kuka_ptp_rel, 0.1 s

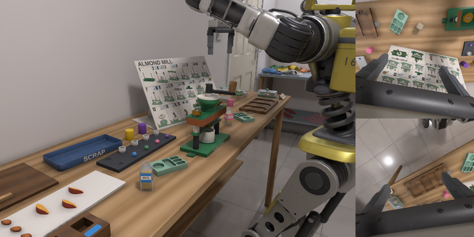R joints 67 90 -37 120 -75 115 -146, 295 -393 1107, 0 0 -100, 0 100 0, 110. L joints 115 10 -96 76 -66 95 -114, 453 1 1124, 0 0 -100, 0 100 0, 110. Torso joints 425. Base. Camera -295 872 1193, 72 -62 -31, -65 -76 0

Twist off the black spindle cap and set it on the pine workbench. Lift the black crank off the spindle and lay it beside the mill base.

R: PTP_REL {A1 0.03, A2 0.15, A3 0.03, A4 0.17, A5 0.14, A6 -0.08, A7 0.07}
L: PTP_REL {A1 0.11, A2 0.11, A3 0.05, A4 0.26, A5 0.04, A6 0.01, A7 0.16}
SET_base({forward -0.1, left 0.0, turn_left 1.99})
